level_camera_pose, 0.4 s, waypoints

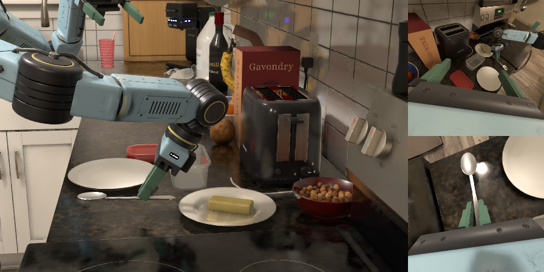R -111 413 1037, -54 84 -2, -3 0 100, 13. L -206 121 1446, 62 46 -63, -70 -2 -71, 110. Camera 1329, 0 28 96, 100 0 0
R472603509446584498497500600013 L448530612562546437430498429110

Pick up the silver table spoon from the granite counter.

R474595510450584522540500592000 L449530612
